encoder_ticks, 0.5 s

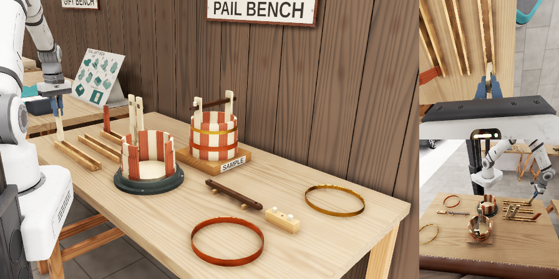R joints -2 39 92 0 49 -33, 648 17 143, 0 0 -100, -57 82 -1, 9. Torso joints 506. Base. Camera -790 -354 547, 93 -14 -35, -15 -99 1
2028,2497,3091,2044,2602,1674,9,506,0,0,2048

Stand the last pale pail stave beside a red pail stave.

2089,2346,3199,2045,2646,1535,0,506,0,0,2048
